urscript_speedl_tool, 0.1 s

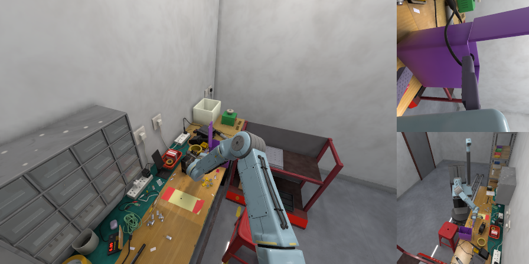R 49 646 697, 31 18 93, 6 -98 17, 72. Base. Camera 1560, 0 58 82, 100 0 0

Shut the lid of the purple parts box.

speedl(in_tool([-0.002, 0.008, -0.011, 0.00, 0.00, 0.00]), a=5)
rq_move(1)
set_base([0.000, 0.000, 0.00])
